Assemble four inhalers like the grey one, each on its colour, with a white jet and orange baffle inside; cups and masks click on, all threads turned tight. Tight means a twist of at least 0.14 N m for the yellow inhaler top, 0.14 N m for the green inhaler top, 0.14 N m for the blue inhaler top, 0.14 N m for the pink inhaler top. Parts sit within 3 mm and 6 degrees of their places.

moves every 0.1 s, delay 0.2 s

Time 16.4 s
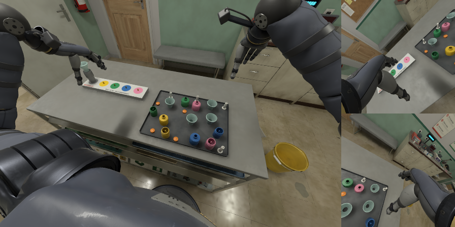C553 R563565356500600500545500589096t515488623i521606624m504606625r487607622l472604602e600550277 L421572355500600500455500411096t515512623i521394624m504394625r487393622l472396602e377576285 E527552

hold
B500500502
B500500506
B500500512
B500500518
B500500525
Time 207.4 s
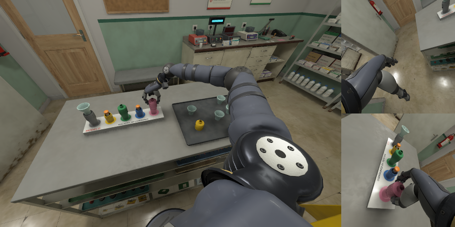C545 R473616391499600501400499503042t515518624i524574625m506575625r490542556l478542551e562556349 L355571204500600500565500424096t515512623i521394624m504394625r487393622l472396602e402577137 E459545

R500502500500514499500e506490499
R500502500500527499500
R500502500500534500500
R501502500499535501500e505486498
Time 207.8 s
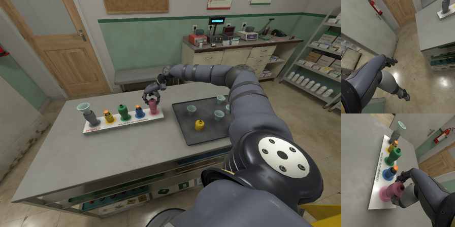C545 R473617391500600501404500529042t514518624i524574625m506575625r490542556l478542551e564553348 L355572204500600500565500424096t515512623i521394624m504394625r487393622l472396602e402577137 E459545

R501502499499534501500e502491499
R500502499500536500500e498504501
R500502500500540500500e494515503
R500502500500543500500
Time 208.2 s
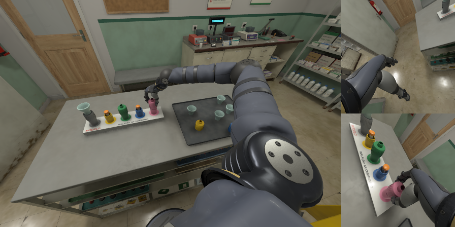C545 R473616391500600500426500567042t513518624i524574625m506576625r490542556l478542551e565550348 L355571204500600500565500424096t515512623i521394624m504394625r487393622l472396602e402577137 E459545

R501502500500546500500
R501502501500548500500
R501502500500548500500e462502508
R501502500500548499500
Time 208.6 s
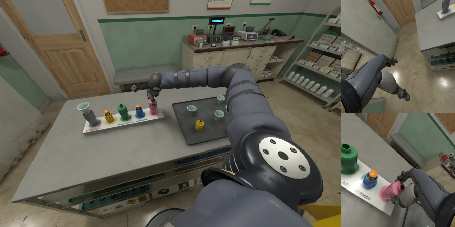C545 R473617391499600500483499599042t514518624i524574625m506576625r490542556l478542551e556554350 L355571204500600500565500424096t515512623i521394624m504394625r487393622l472396602e402577137 E459545

R501502500499548499500e455500504
R501502500499541499500
R501501499500523499500e478499501
hold
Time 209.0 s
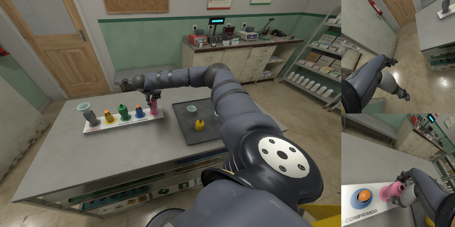C545 R473617392499600501550500586042t515518624i524574625m506576625r490542556l478542551e540554352 L355572204500600500565500424096t515512623i521394624m504394625r487393622l472396602e402577137 E459545

hold
hold
Rt500508499i500495500m500495499
R501500499t500501500i500499500m500499500
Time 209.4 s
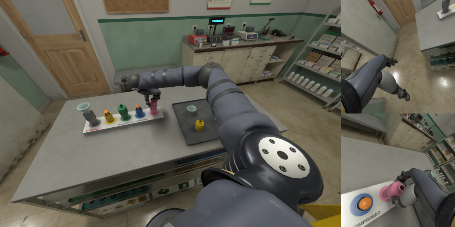C545 R473617392499600501552500585042t515518624i524574625m506576625r490542556l478542551e537554352 L355571204500600500565500424096t515512623i521394624m504394625r487393622l472396602e402577137 E459545

R502499499t500499500i500501500m500501500
R502497501499500500500t500497500i499502500m500503500
R501494513499497500500t499497500i499503500m500504500
R500493526500494500500t499494500i500506500m500506500r500499501l500499501
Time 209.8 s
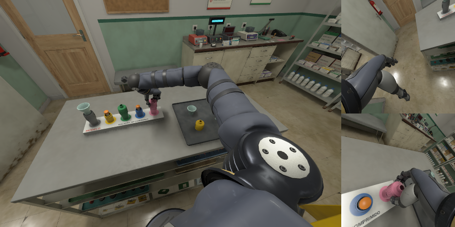C545 R473616391500600500552500585046t516516625i524576626m506577626r490542556l478542551e538554352 L355571204500600500565500424096t515512623i521394624m504394625r487393622l472396602e402577137 E459545

R500495528500492500500t500493500i500510500m500508500r500497503l500498504
R501497525500492500500r500499506l500499504
R507499521501493500500t498505500r500499505
R513499516501492500500t496509500l501498503 L502499501
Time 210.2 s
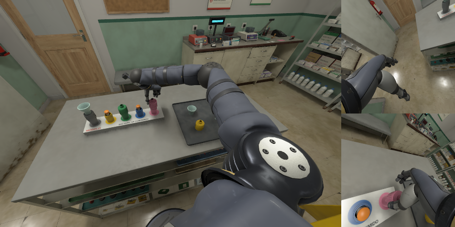C545 R473615401500600499543501590071t518499624i524585626m506585626r490540559l478540554e538553352 L355572204500600500565500424096t515512623i521394624m504394625r487393622l472396602e402577137 E459545

R518499510500492500500t493510500r500500502l501498503
R519500504500492500500t489509500r500500502l501499503e522496499 L502499500
R519501496500491499500r500500502
R516502488499490499500t484497500r500500502
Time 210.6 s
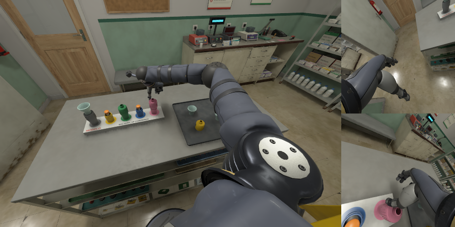C545 R477614406499600500534500594058t525513624i524587626m506586626r490540563l479538558e544553351 L355572204500600500565500424096t515512623i521394624m504394625r487393622l472396602e402577136 E459545

R508502483500490500500t486492500r500500502l500500501
R499501482500491500500t491489500 L499500498
R492501483500491500500t496489499
R488501485500492500500t501491499
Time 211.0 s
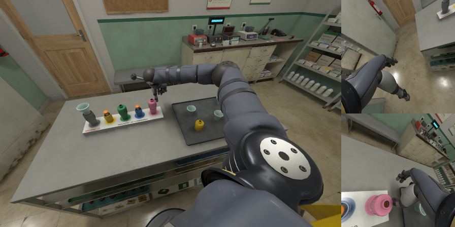C545 R480615401500600500522500598059t507513624i524587626m506586626r490540566l479539559e551552351 L355571204500600500565500424096t515512623i521394624m504394625r487393622l472396602e401577137 E459545

R485501489500492500500t504493500
R482500494500492500500t507495501
R480500500500492500500t509498501
R481500506500492500500t510502501
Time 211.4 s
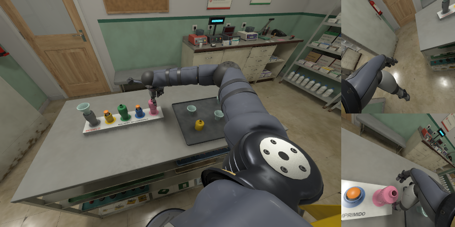C545 R475615396500600500509500600069t506502623i524587626m506586626r490540566l479539559e550553351 L355571204500600500565500424096t515512623i521394624m504394625r487393622l472396602e401577137 E459545

R484500512500492500500t509505501e488498501
R490501517500493500500t506508501
R497501519500493500500t503510500 L501500501
R505501519500493500500t500510500
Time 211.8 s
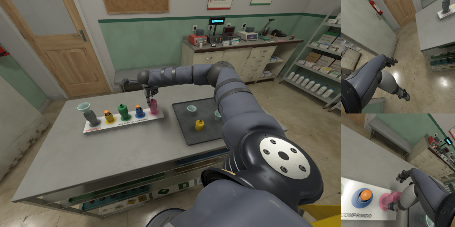C545 R467615401500600500496500600071t519500624i524587626m506586626r490540566l479539559e546552352 L355572204500600500565500424096t515512623i521394624m504394625r487393622l472396602e402577137 E459545

R512501516500493500500t496510500 L501499501
R516501512500492500500t492507500
R519502505500492500500 L502499501
R520502498500492500500t487497501
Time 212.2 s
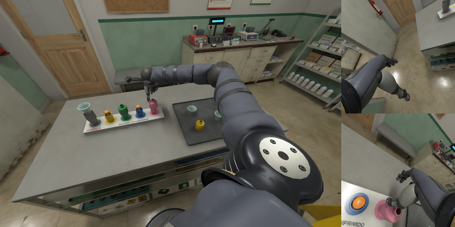C545 R470615406500600500486500599057t526514624i524587626m506586626r490540566l479539559e549553351 L355572204500600500565500424096t515512623i521394624m504394625r487393622l472396602e402577137 E459545

R517503490500492500500t487491500
R512503484500491499500t489486500
R503502480500491499500t494483500 L500500497
R496501480500492500500t500485500
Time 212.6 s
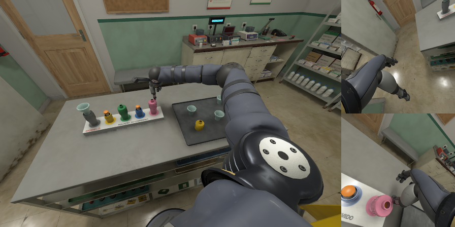C545 R475615403500600500475500597055t509517624i524587626m506586626r490540566l479539559e556553350 L355571204500600500565500424096t515512623i521394624m504394625r487393622l472396602e401577137 E459545

R490501483500492500500t504489500
R486501486500492500500t507493501e496496500 L499500500
R483501491500492500500t508498501
R481500497500493500500t508502501
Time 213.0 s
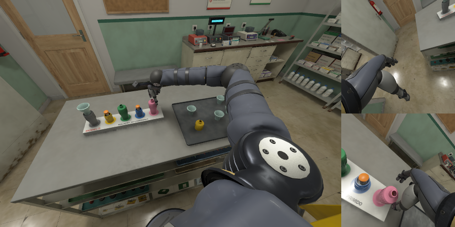C545 R472616396500600500463500593071t508500623i524587626m506586626r490540566l479539559e558553350 L355571204500600500565500424096t515512623i521394624m504394625r487393622l472396602e401577137 E459545

R481500503500493500500t508505501
R484500509500492500500t506508501
R489500514500492500500t503510501
R495501517500493500500t500511500
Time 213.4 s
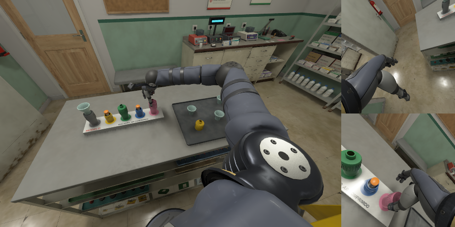C545 R464616397500600500453500588074t518498624i524587626m506586626r490540566l479539559e553553351 L355571204500600500565500424096t515512623i521394624m504394625r487393622l472396602e402577137 E459545

R503501517500493500500t496511500 L501500502
R510501516500492500500t493509500
R516502513500492500500t490505500
R520503507500492500500t488499500
